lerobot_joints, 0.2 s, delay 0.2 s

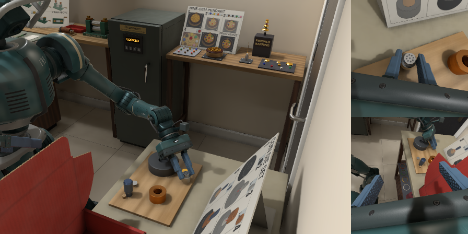R joints 7 53 32 138 -63 88 -48, 300 -214 264, 27 81 -51, 91 -4 42, 110. L joints 37 29 -38 96 -139 59 6, 599 113 39, 64 -42 -65, -54 -84 1, 29. Torso joints 382. Camera 865 -624 700, -34 80 -50, 92 40 3
{"right_j1.pos": 7.3, "right_j2.pos": 52.9, "right_j3.pos": 31.9, "right_j4.pos": 138.1, "right_j5.pos": -63.3, "right_j6.pos": 88.3, "right_j7.pos": -48.2, "right_grip.pos": 100, "left_j1.pos": 36.8, "left_j2.pos": 28.6, "left_j3.pos": -37.7, "left_j4.pos": 95.9, "left_j5.pos": -139.3, "left_j6.pos": 58.6, "left_j7.pos": 6.1, "left_grip.pos": 27, "t1.pos": 381.7}

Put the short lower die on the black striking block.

{"right_j1.pos": 7.3, "right_j2.pos": 52.9, "right_j3.pos": 32.0, "right_j4.pos": 138.1, "right_j5.pos": -63.3, "right_j6.pos": 88.3, "right_j7.pos": -48.2, "right_grip.pos": 100, "left_j1.pos": 37.7, "left_j2.pos": 29.1, "left_j3.pos": -37.3, "left_j4.pos": 97.7, "left_j5.pos": -138.8, "left_j6.pos": 60.6, "left_j7.pos": 6.9, "left_grip.pos": 18, "t1.pos": 381.7}
